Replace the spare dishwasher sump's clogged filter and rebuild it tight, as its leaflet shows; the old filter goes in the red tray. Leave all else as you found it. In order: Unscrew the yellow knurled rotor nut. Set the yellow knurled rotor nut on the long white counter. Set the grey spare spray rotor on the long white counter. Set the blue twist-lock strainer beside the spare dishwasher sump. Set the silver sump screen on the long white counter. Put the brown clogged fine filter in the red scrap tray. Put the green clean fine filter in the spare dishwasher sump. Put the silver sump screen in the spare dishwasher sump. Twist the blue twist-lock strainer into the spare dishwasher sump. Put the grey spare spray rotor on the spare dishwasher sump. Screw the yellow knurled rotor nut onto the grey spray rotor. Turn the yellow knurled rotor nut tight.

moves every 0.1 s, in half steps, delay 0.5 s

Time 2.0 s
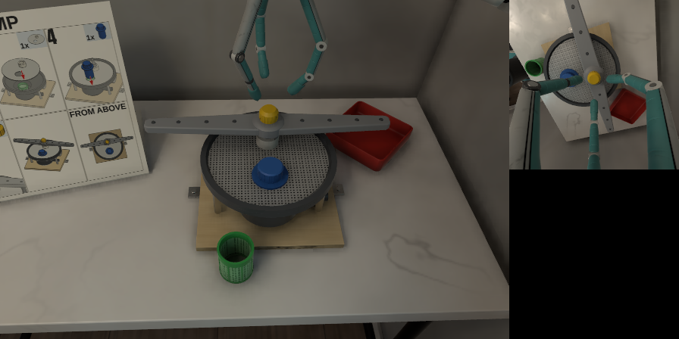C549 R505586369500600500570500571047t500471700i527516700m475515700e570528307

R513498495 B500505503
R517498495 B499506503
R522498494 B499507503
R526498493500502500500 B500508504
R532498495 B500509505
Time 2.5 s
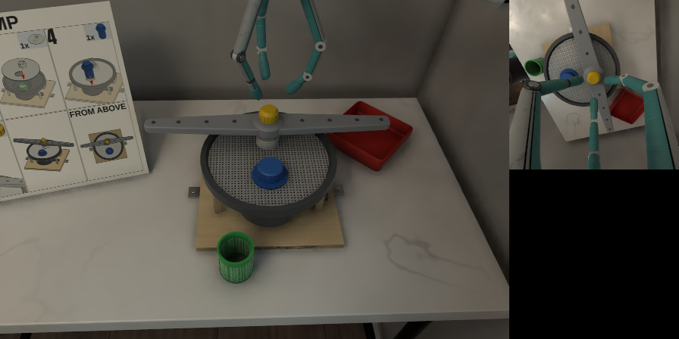C549 R505586369500600500570500571043t500472700i524514700m476514700e570528307

R534500495500502500500 B499510505
R538498494500502500500 B499511505
R541498491500504500500 B500512505
R545498492 B500513506
R547498490500504500500 B499513507
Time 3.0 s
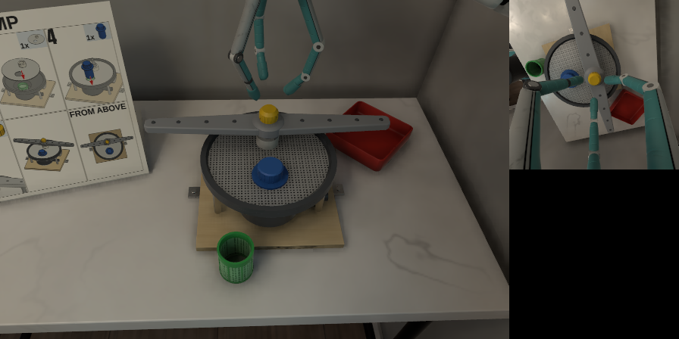C549 R504586369500600500570500571043t500472700i524514700m476514700e569529306

R550498489500504498500 B499514507
R552498488500504498500 B499515507
R556498489500504500500e547492479 B499515508
R556498491500504500500 B499516508
R560496491500504500500 B499516508
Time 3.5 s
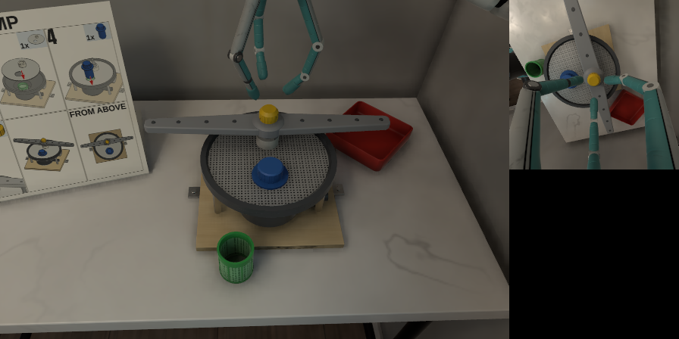C549 R504586369500600500570500571043t500472700i524514700m476514700e568529306

R561498489500504500500 B499517508
R561498488498504499500 B499517509
R564498487498504499500 B499518509
R564498487500504500500 B499517509
R566498488501506498500 B499518508
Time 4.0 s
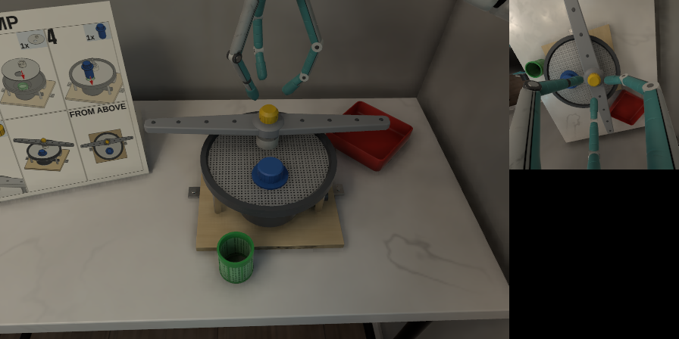C549 R504586369500600500570500571043t500472700i524514700m476514700e567529304

R567498487 B499518509
R566496489500504500500 B499518509
R562496488500504500500 B499517509
R565498487500506500500 B499517508
R565498488 B499517508
